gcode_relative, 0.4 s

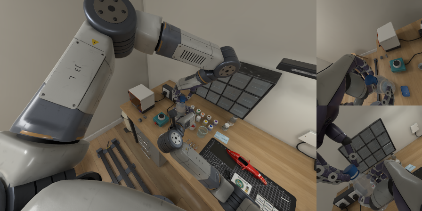R 525 41 311, 85 42 -32, 46 -89 5, 47, tips 17 12 125, 20 74 126, 3 74 126, -13 73 121, -27 66 109. L 531 46 382, 0 -1 -100, -13 -99 1, 20, tips 16 -30 124, 23 -63 125, 4 -66 124, -12 -61 122, -27 -62 109. Base. Head 20 45. Camera 127 28 717, 66 24 -71, 34 -94 0

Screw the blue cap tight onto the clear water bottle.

T1 G91 G1 X0.3 Y-0.3 Z0.0 A-0.1 B0.2 C5.9 S32.7
T1 M100 (index) 0.0 -1.2 0.3
T1 M100 (middle) -0.2 -1.9 -0.3
T2 G91 G1 X-2.5 Y-1.2 Z-1.1 A0.1 B0.0 C-29.4 S4.8
